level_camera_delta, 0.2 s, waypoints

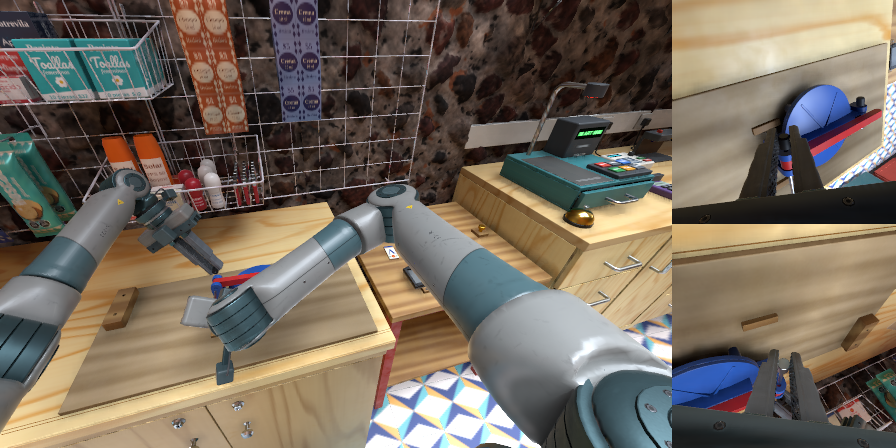R -273 504 373, -53 67 52, -84 -50 -21, 14. L -314 488 504, 51 86 -2, 84 -50 20, 15. Base. Camera 584, 0 57 82, 100 0 0

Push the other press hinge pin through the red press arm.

R498499505501500500486 L501499490500500500485 B500500500
